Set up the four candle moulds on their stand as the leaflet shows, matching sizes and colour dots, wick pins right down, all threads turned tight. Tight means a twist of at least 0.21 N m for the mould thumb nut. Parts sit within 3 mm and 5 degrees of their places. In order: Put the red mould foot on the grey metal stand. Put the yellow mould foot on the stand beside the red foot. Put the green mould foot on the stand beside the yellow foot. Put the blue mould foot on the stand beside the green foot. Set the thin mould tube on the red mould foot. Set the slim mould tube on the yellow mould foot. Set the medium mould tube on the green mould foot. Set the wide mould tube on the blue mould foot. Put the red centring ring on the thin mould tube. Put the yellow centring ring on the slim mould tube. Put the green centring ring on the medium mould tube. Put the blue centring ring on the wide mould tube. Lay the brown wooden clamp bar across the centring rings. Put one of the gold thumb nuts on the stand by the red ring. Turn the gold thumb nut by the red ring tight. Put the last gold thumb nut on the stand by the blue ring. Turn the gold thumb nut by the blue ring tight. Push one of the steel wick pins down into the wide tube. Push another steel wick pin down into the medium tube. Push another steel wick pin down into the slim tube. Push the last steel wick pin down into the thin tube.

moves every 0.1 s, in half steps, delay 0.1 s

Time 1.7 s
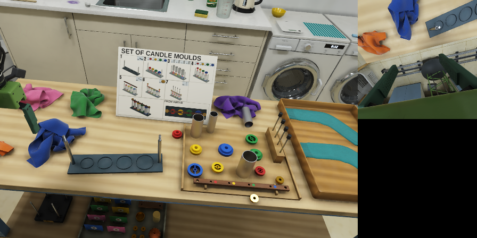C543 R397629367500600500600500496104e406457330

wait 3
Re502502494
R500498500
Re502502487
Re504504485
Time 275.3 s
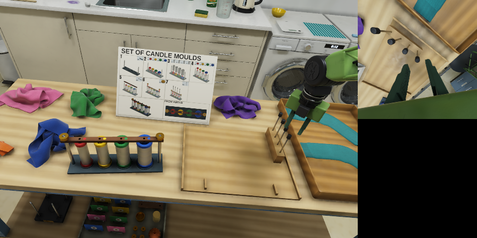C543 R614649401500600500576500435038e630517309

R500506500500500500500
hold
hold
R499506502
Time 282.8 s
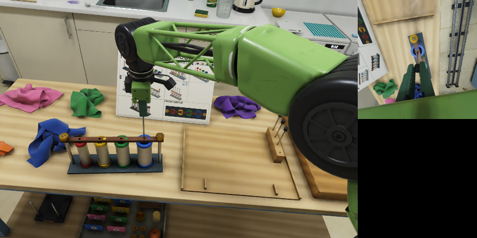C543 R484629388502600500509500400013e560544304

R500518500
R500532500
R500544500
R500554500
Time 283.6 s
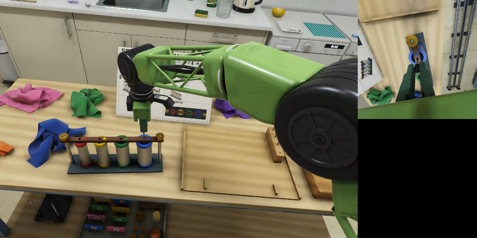C543 R484647388502600500509500400013e558548307

R501532498
R500524500
R500520500
R500518500
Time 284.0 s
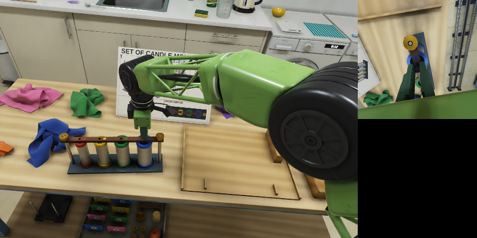C543 R484654388502600500509500400013e556550308

R500514500
R500508500
hold
hold
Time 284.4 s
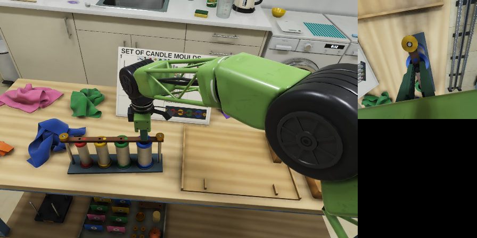C543 R484657388502600500509500400013e556551309

R500500500500500500511
hold
hold
hold
hold
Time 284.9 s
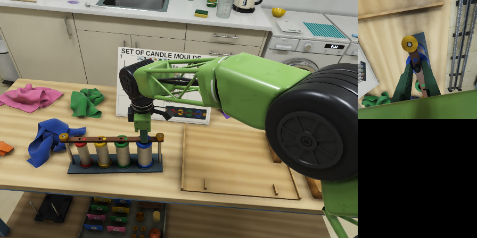C543 R484657388502600500509500400024e556551309

hold
R500486500
R503470500500500500512
R520450503500496500500
R541444508498492499500
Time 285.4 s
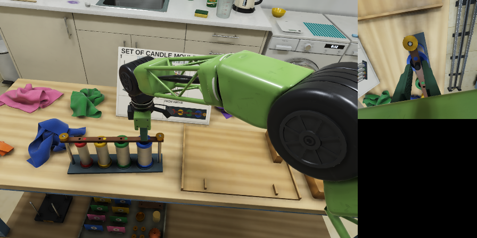C543 R484653388502600500509500400027e557550308

R570458513500488500500
R592484517499482502500
R604494518499480502500
R606498519500480500500
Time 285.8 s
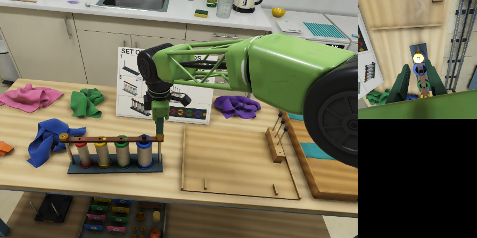C543 R499645390501600500519500402036e567541307

R604494518498480499500
R604496521498480499500
R606498519500480500500
R605496516500480500500
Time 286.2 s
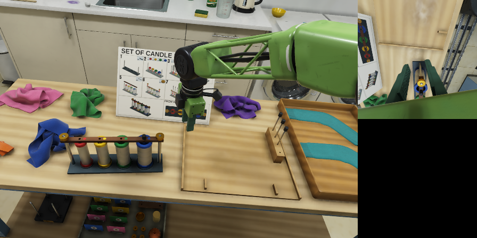C543 R523644395501600500534499406036e581533308

R604496518500480500500
R604496521500480500500
R606496519498480499500
R604496518498480499500
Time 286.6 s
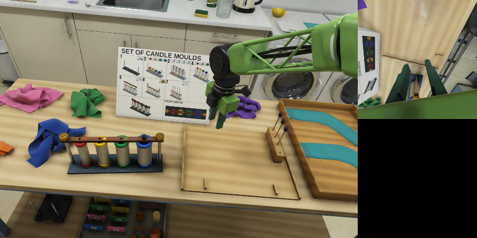C543 R546644399500600500548500412036e594527308

R603498520500480500500
R604496521500480500500
R606496519500480500500
R604496518500480500500
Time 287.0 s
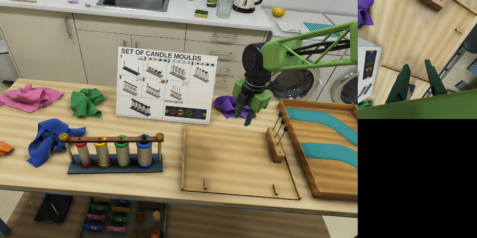C543 R570643403500600500561500421036e607523310

R604496518500480500500
R606498519500480500500
R606496519501480498500
R601500518501480498500
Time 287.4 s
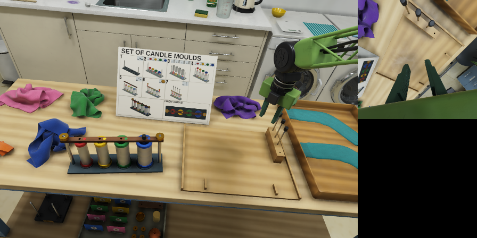C543 R593642407499600500573500432036e620521311

R585520514498484499500
R566540512498488499500
R536542509
R512530501
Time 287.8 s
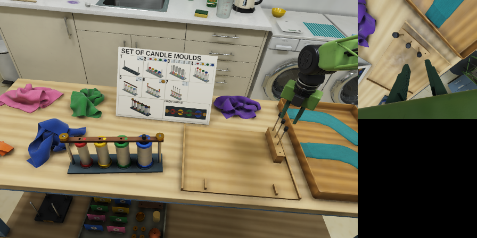C543 R612647410500600499581500442036e629522314

R501518498
R500506500
hold
hold
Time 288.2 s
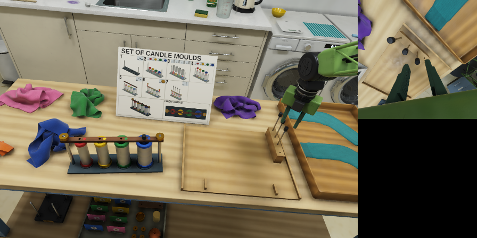C543 R614651411500600500582500442036e630523316

R500508500
R500516500
R499528502
R500534500
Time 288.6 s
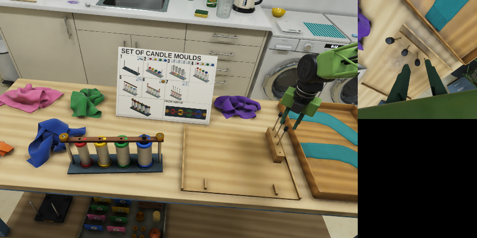C543 R614653411500600500582500442036e630524317

R500530500
R500520500
hold
hold
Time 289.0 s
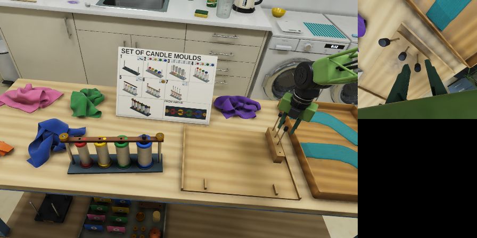C543 R614659411500600500582499442036e629526320

hold
hold
R500502500500498500464
hold
R500500500
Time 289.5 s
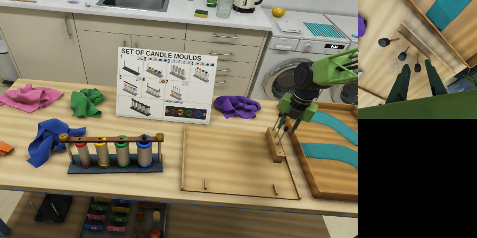C543 R614659411500600500582500443034e629526320

hold
hold
hold
hold
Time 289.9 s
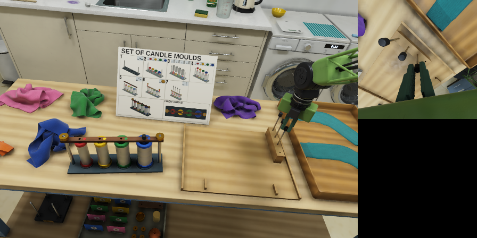C543 R614659411500600500582500443012e629526320

hold
R500488500
R500472500
R500456500
R500446500
